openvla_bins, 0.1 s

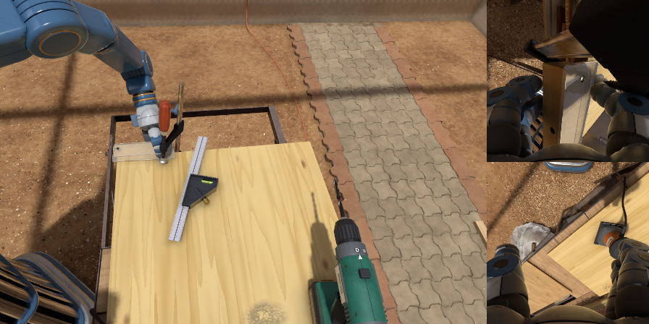R -285 302 242, -8 58 81, 58 -63 51, 115, tips 0 -72 116, 15 70 117, -15 70 117. L -227 -35 865, 22 96 15, 31 7 -95, 55, tips 0 39 116, 15 -39 118, -15 -39 118. Camera 1528, 8 -58 -81

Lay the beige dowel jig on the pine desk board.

128 128 128 128 128 128 255 128 128 128 128 128 128 128 128 128 128 128 128 128 128 128 137 128 128 128 128 128 128 128 128 128
